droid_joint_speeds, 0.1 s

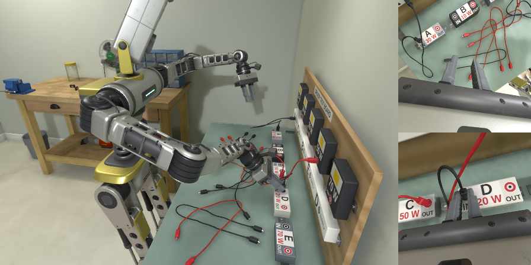R joints 73 15 -100 81 25 -64 89, 594 -30 901, 74 0 -67, 0 -100 0, 12. L joints 89 82 -79 98 -76 77 -30, 450 390 1084, 31 -31 -90, -72 -70 0, 27. Torso joints 464. Base. Camera 491 -785 1474, -22 87 -44, 97 24 -3

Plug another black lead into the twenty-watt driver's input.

[-0.09, -0.05, -0.01, -0.13, -0.06, 0.08, 0.01, 1.00, 0.00, -0.02, 0.00, -0.03, 0.00, 0.00, -0.01, 0.76, -0.002, 0.000, 0.000, 0.00]
